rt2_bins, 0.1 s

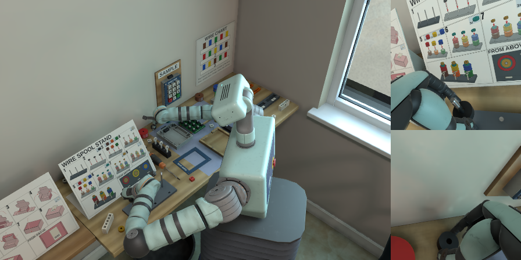R 578 -463 13, 31 5 -95, 18 -98 0, 16, tips 13 19 105, 12 57 106, 6 37 62. L 484 78 87, 5 -30 -95, -99 -17 0, 15, tips 13 -20 105, 13 -58 105, 5 -37 56. Base. Camera -47 1045 1441, 19 -72 -67, -97 -25 0

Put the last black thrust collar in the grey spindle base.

0 128 128 128 128 128 128 252 128 132 128 129 125 127 128 128 127 128 128 117 128 128 128 255 128 128 128 128 128 128 128 128 128 128 128 128
